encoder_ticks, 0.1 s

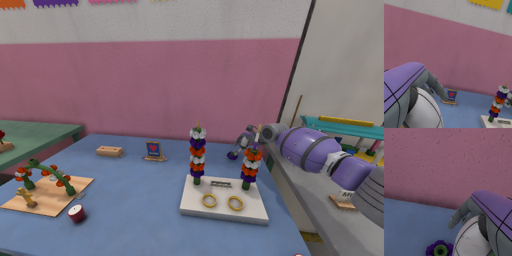R joints 107 42 -70 55 -102 41 -141, 754 -285 59, 18 47 -87, 94 -33 2, 40, tips 15 9 124, 15 85 125, 7 43 74, -10 40 66. L joints 126 125 -61 115 150 -66 10, 313 367 360, 17 -76 -62, -98 -4 -21, 42, tips 15 -8 124, 15 -86 125, 7 -44 74, -10 -41 66. Torso joints 296. Base. Head -6 26. Camera 211 -10 449, 90 -9 -43, -10 -99 0
3261,2527,1249,2676,889,2518,439,40,15,9,124,15,85,125,7,43,74,-10,40,66,3477,3468,1350,3359,3752,1302,2157,42,15,-8,124,15,-86,125,7,-44,74,-10,-41,66,296,0,0,2048,1980,2341

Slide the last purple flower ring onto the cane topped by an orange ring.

3252,2521,1249,2668,889,2507,435,40,15,9,124,15,84,125,7,43,74,-10,40,66,3477,3468,1350,3359,3752,1302,2157,42,15,-8,124,15,-86,125,7,-44,73,-10,-41,66,296,0,0,2048,1980,2342
